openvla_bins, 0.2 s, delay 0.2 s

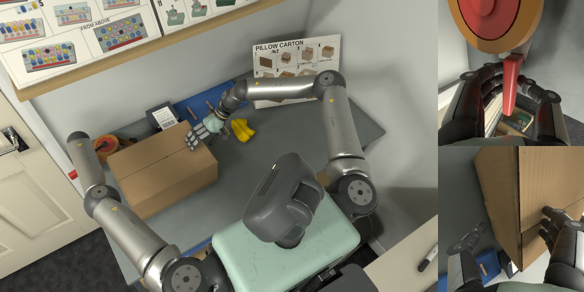R -67 -12 1368, -50 69 53, -70 4 -71, 95, tips 0 -52 146, 23 60 146, 0 61 146, -23 60 146. L -537 76 1415, -25 28 93, 60 80 -8, 18, tips 0 19 144, 23 -17 147, 0 -17 146, -23 -17 146. Camera 1258, 1 -56 -83

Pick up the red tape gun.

128 128 128 128 128 128 186 128 128 128 128 128 128 128 128 128 128 128 128 124 128 125 139 123 134 6 128 128 128 128 128 128 128 128 128 128 128 128
